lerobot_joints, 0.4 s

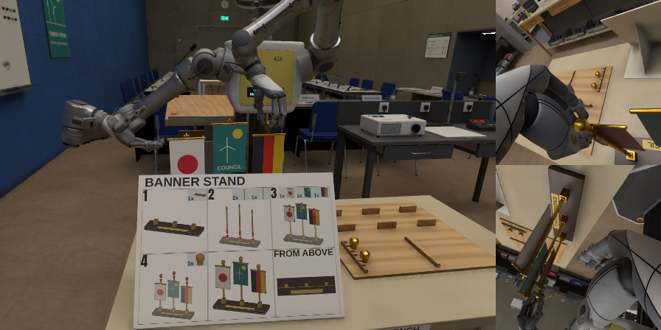R joints -10 53 20 88 -53 100 -76, 407 -427 293, 23 91 33, -10 36 -93, 104, tips 9 -10 133, 25 112 135, 7 113 135, -11 113 131. L joints 129 18 -107 100 -80 80 -40, 470 -69 313, 0 1 -100, -76 -65 0, 16, tips 16 -35 134, 25 -66 135, 6 -68 135, -12 -62 131. Torso joints 789. Base. Camera 1481 -293 509, -94 15 -31, 15 99 2
{"right_j1.pos": -9.8, "right_j2.pos": 52.7, "right_j3.pos": 20.1, "right_j4.pos": 88.5, "right_j5.pos": -53.2, "right_j6.pos": 100.2, "right_j7.pos": -76.3, "right_grip.pos": 100, "right_thumb_x.pos": 8.8, "right_thumb_y.pos": -10.0, "right_thumb_z.pos": 133.1, "right_index_x.pos": 24.9, "right_index_y.pos": 112.3, "right_index_z.pos": 134.9, "right_middle_x.pos": 6.5, "right_middle_y.pos": 112.7, "right_middle_z.pos": 135.3, "right_ring_x.pos": -11.4, "right_ring_y.pos": 113.1, "right_ring_z.pos": 131.3, "left_j1.pos": 128.9, "left_j2.pos": 17.5, "left_j3.pos": -107.1, "left_j4.pos": 100.3, "left_j5.pos": -80.4, "left_j6.pos": 79.7, "left_j7.pos": -40.4, "left_grip.pos": 15, "left_thumb_x.pos": 16.0, "left_thumb_y.pos": -34.7, "left_thumb_z.pos": 133.6, "left_index_x.pos": 24.9, "left_index_y.pos": -65.9, "left_index_z.pos": 134.9, "left_middle_x.pos": 5.9, "left_middle_y.pos": -67.8, "left_middle_z.pos": 135.4, "left_ring_x.pos": -11.6, "left_ring_y.pos": -62.1, "left_ring_z.pos": 131.0, "t1.pos": 788.6, "forward.pos": 0.0, "left.pos": 0.0, "turn_left.pos": 0.0}

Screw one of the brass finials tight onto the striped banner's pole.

{"right_j1.pos": -9.8, "right_j2.pos": 52.7, "right_j3.pos": 20.2, "right_j4.pos": 88.5, "right_j5.pos": -53.2, "right_j6.pos": 100.2, "right_j7.pos": -76.3, "right_grip.pos": 100, "right_thumb_x.pos": 8.8, "right_thumb_y.pos": -9.9, "right_thumb_z.pos": 133.1, "right_index_x.pos": 24.9, "right_index_y.pos": 112.2, "right_index_z.pos": 134.9, "right_middle_x.pos": 6.5, "right_middle_y.pos": 112.7, "right_middle_z.pos": 135.4, "right_ring_x.pos": -11.4, "right_ring_y.pos": 113.1, "right_ring_z.pos": 131.4, "left_j1.pos": 128.9, "left_j2.pos": 17.8, "left_j3.pos": -107.1, "left_j4.pos": 101.0, "left_j5.pos": -80.9, "left_j6.pos": 79.1, "left_j7.pos": -40.3, "left_grip.pos": 14, "left_thumb_x.pos": 16.0, "left_thumb_y.pos": -34.1, "left_thumb_z.pos": 134.1, "left_index_x.pos": 24.5, "left_index_y.pos": -66.5, "left_index_z.pos": 135.0, "left_middle_x.pos": 5.9, "left_middle_y.pos": -67.9, "left_middle_z.pos": 135.5, "left_ring_x.pos": -11.6, "left_ring_y.pos": -62.8, "left_ring_z.pos": 131.0, "t1.pos": 788.5, "forward.pos": 0.0, "left.pos": 0.0, "turn_left.pos": 0.0}
